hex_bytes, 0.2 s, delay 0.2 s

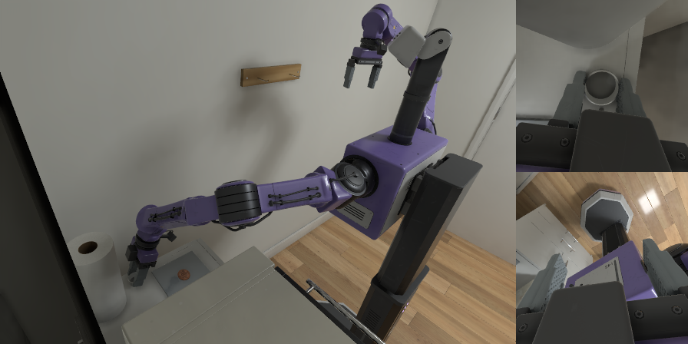R 393 233 1055, 0 100 0, 96 0 29, 94. L -308 766 585, -29 93 -22, -60 0 80, 40. Camera 787, 5 52 85, 100 -9 0

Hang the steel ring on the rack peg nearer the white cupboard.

80080080080080080000078E8416227EF86585CAE8
